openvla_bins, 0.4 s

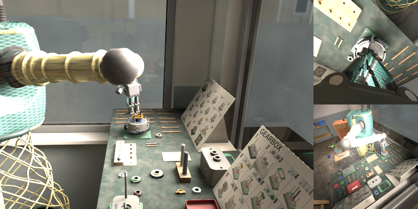R -116 28 1397, 9 92 38, -42 -31 85, 4. Base. Camera 640, 3 -94 -33

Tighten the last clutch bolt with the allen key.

132 121 135 118 163 181 0 128 128 128
